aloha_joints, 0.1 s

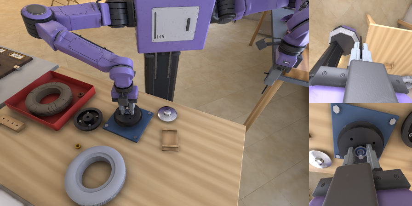R joints 110 67 57 129 -67 -88 98, 388 -238 77, 0 0 -100, -20 -98 0, 30. L joints 137 67 52 116 -37 -108 133, 440 300 227, 0 0 -100, 83 -56 0, 8. Torso joints 711. Base. Camera 872 -207 637, -67 12 -73, 15 99 2
[2.399, 1.170, 0.904, 2.016, -0.654, -1.885, 2.315, 0.09, 1.926, 1.170, 0.994, 2.259, -1.175, -1.535, 1.710, 0.32, 0.711, 0.000, 0.000, 0.000]

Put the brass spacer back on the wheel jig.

[2.399, 1.170, 0.903, 2.017, -0.655, -1.885, 2.316, 0.00, 1.932, 1.173, 0.993, 2.258, -1.167, -1.540, 1.716, 0.22, 0.712, 0.000, 0.000, 0.000]
